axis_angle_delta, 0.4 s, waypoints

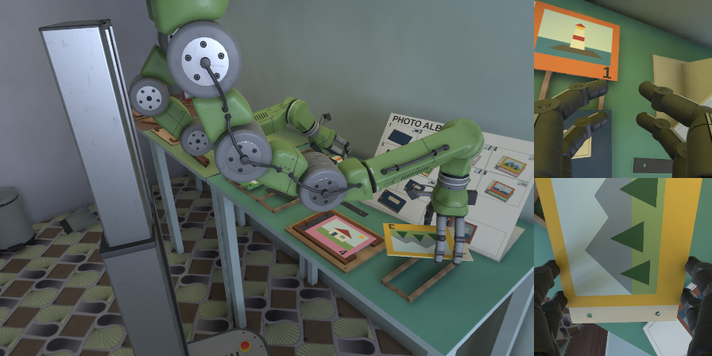R 574 -270 81, 1 0 -100, 51 86 0, 120, tips 18 -69 147, 18 67 148, -18 68 148, -18 -68 147. L 562 196 111, 68 0 -73, 35 -87 33, 29, tips 18 23 146, 18 -22 146, -18 -23 146, -18 23 146. Base. Camera -2 -791 611, 25 85 -46, 95 -31 -5

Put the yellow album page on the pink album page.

right position: -5.1 5.8 0.2; rotation: 0.00 0.01 1.00 43.6; gripper: 10.5; thumb: 0.0 1.1 0.3; index: 0.0 -1.8 0.3; middle: 0.0 -1.7 0.4; ring: 0.0 1.8 0.4
left position: 0.0 0.0 0.0; gripper: 2.9; index: 0.0 0.0 0.0; middle: 0.0 -0.1 0.0; ring: 0.0 0.0 0.0
base: 0.0 0.0 0.0
